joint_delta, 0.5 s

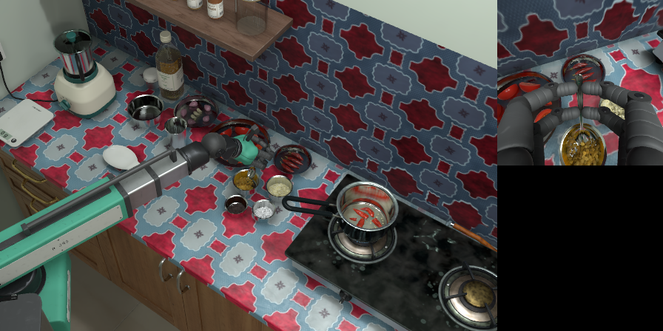R joints 63 76 76 0 -41 91, 421 -729 922, 34 -68 -65, -90 -44 -1, 3, tips 19 -10 131, 18 9 131, -18 9 131, -18 -8 131. Torso joints 752. Camera -875 -470 2481, 62 -10 -78, -16 -99 0

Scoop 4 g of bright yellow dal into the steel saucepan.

R500500500500499500497t500503498i500494496m500494496r500504497 T488
